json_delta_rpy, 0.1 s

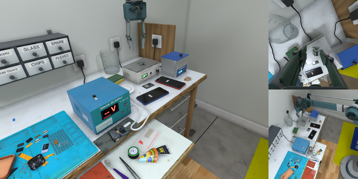R 694 -909 185, 0 0 -100, -97 -24 0, 56. Camera 664 -40 412, 6 -85 -52, -100 -3 -6

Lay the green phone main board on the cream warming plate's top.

{"arm": {"position": {"x": 0.1, "y": 0.3, "z": 4.0}, "grip": 0.36}}
